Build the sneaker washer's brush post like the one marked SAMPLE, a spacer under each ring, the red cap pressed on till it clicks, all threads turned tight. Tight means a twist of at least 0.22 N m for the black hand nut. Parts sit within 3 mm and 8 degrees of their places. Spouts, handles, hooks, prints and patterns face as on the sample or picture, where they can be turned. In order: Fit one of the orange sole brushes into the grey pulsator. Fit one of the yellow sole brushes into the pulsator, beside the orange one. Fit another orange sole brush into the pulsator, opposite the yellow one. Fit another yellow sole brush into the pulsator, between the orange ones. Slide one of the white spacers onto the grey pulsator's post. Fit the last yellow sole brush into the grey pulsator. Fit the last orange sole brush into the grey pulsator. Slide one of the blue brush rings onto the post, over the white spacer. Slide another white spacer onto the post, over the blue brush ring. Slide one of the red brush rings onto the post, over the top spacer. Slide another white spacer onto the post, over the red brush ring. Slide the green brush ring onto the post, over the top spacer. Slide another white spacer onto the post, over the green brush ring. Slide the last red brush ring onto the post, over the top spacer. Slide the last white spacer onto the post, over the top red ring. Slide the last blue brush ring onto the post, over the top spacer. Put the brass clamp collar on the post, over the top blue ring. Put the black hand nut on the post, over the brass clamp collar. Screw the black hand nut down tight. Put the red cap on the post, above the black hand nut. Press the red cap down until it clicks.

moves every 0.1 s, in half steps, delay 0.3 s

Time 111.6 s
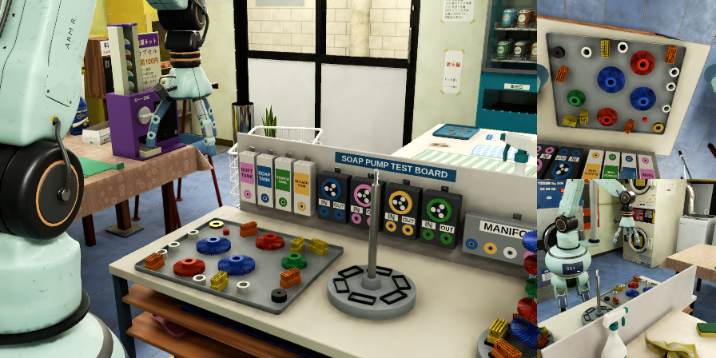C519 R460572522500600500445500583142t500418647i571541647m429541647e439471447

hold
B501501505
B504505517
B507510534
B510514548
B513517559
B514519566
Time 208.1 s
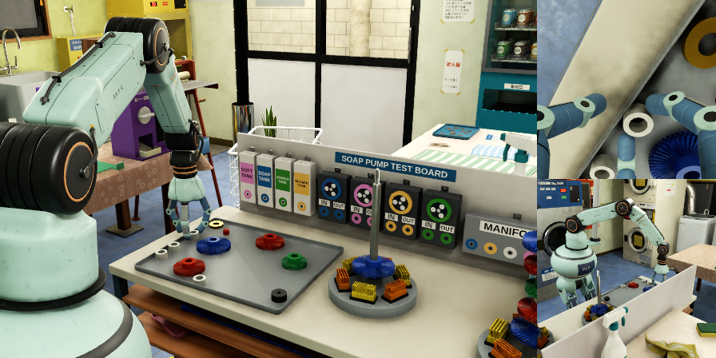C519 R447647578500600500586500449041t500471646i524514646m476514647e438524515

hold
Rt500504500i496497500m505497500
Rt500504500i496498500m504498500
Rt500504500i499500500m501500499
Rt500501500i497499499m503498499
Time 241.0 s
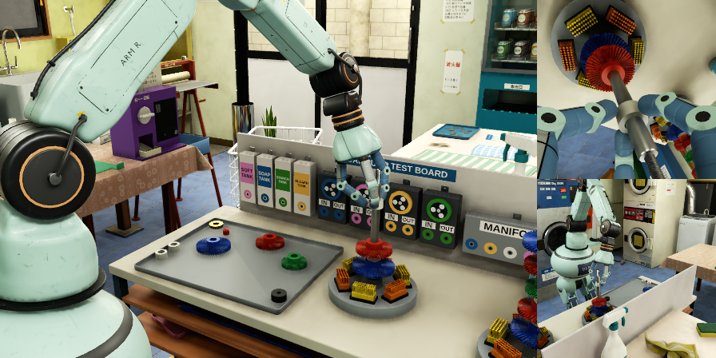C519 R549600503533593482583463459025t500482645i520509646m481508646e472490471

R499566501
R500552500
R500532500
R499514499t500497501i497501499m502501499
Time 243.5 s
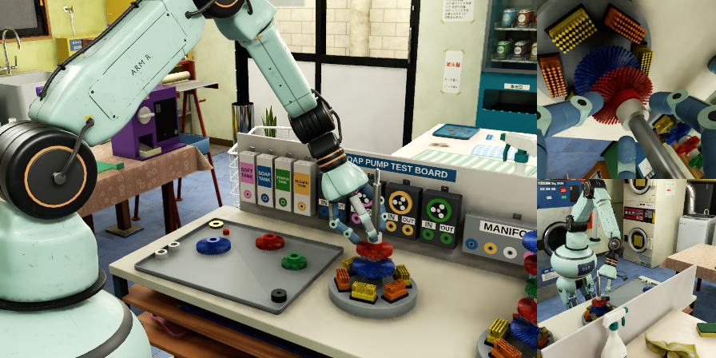C519 R548617503544587477578450462047t500468647i527516646m473516647e475499479

R457492528501500504500i512507500m488507500
R444510542505500512500t500491500
R436524552508500517500
R427534563511500525500
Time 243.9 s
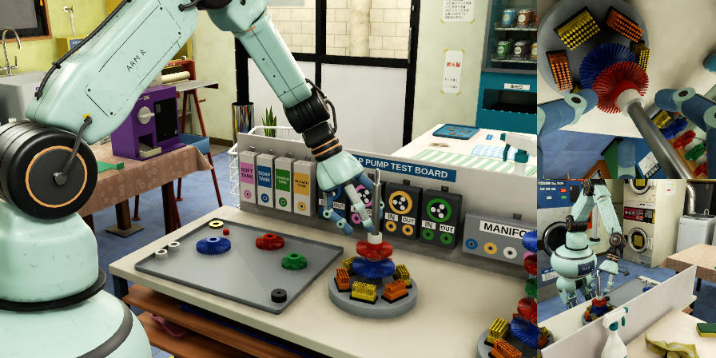C519 R545612505544587477578450462065t500459647i535520647m465520647e472495479

R420542572517500533500
R418546576519498536500
R421550574518498535500
R426556570517500533500
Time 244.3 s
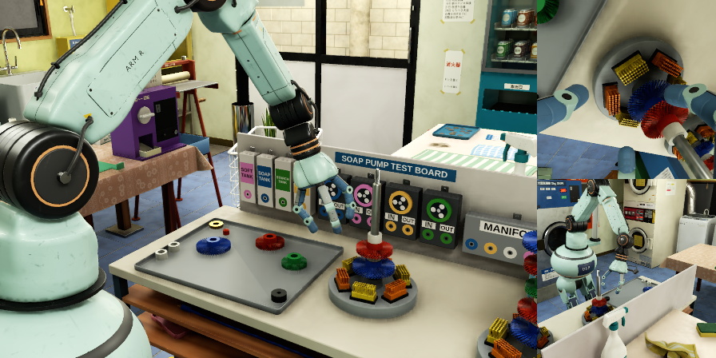C519 R529618518530594484584466459076t500454647i540523646m460523647e468496483

R437558559514500528500
R461554538510500518500
R484544518507500510500
R496526504
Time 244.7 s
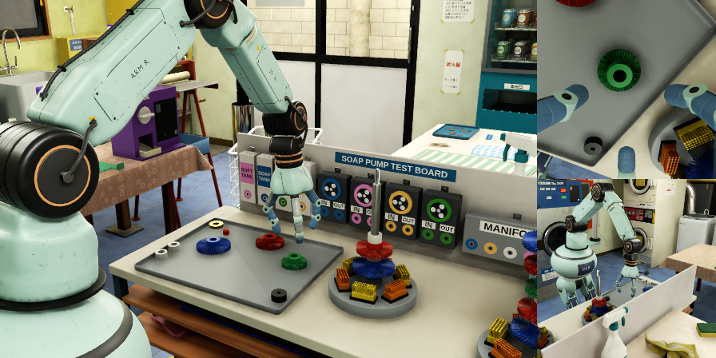C519 R512630534507600496590492457076t500454647i540523646m460523647e469503489

hold
R500500500
hold
R500504500
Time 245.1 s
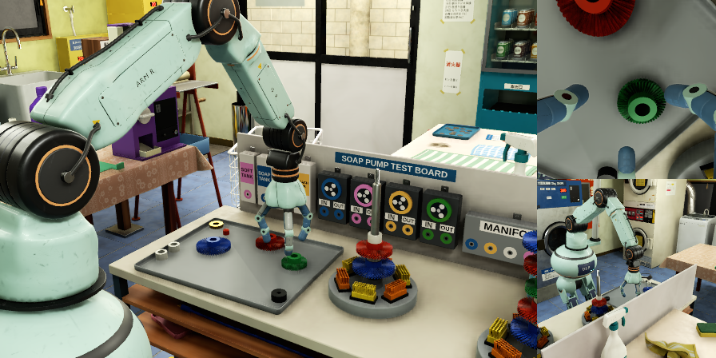C519 R508637538500600499590500456076t500454647i540523646m460523647e471510493

R500520500
R500534500
R500538500
R500534500
R500526500
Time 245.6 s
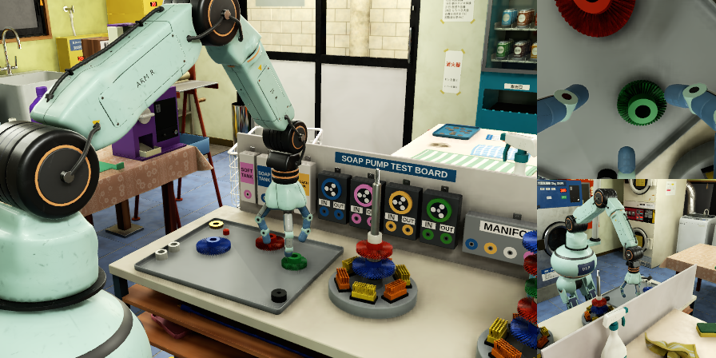C519 R508639538500600500590500456076t500454647i540523646m460523647e471511493

R500520500
R500510500
hold
R500500500
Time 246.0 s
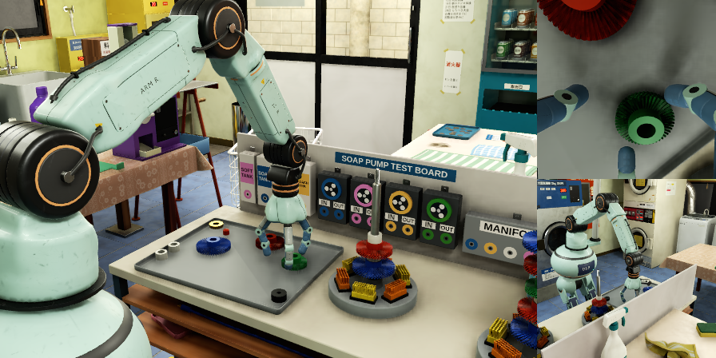C519 R508647538500600500590500456076t500454647i540523646m460523647e473516495

hold
Rt500505500i496498500m504497500
hold
Rt500505500i496498500m504497500
Rt500505500i496497500m504498500
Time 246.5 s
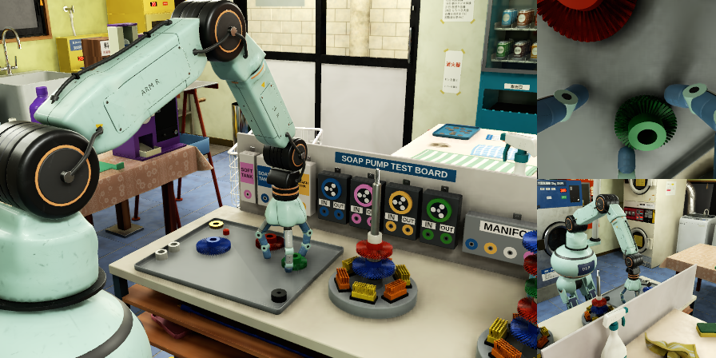C519 R508648538500600500590500456076t500454647i540523646m460523647e473517496

Rt500502500i498499500
Rt500505499i494496499m507497499
R500498500i493496498m507496498
R500486500t500506499i491496498m509496498
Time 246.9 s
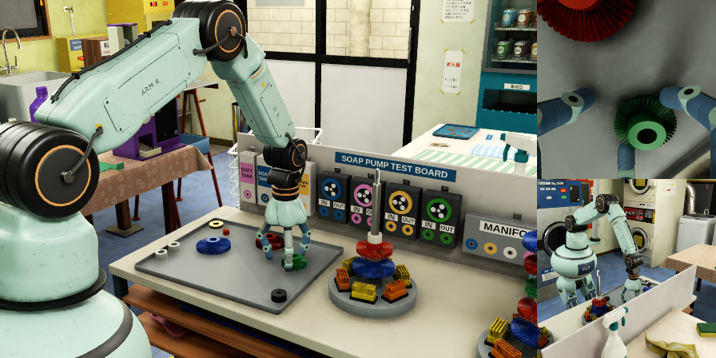C519 R508648538500600500590500456065t500461647i536520647m465520647e473517496

R500468500t500498500i497501500m502501500
R501446499t500497501
R503428494i497501501
R515410487i496500501m503501500
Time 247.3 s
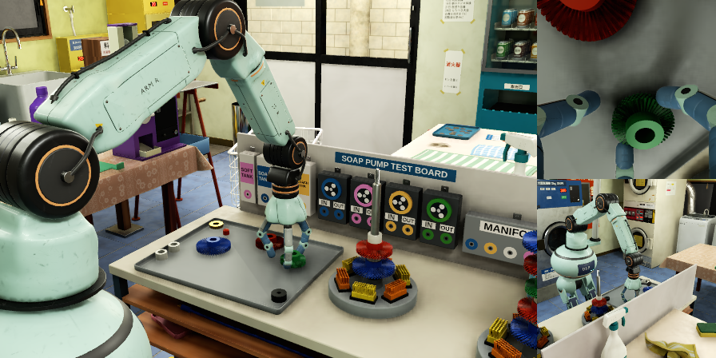C519 R508646538500600500590500456059t500466646i535518646m466517646e473516495

R528396475500500500500i495500500
R539394465m504500500
R546396461i495499499
R549400459i495499499m505499499
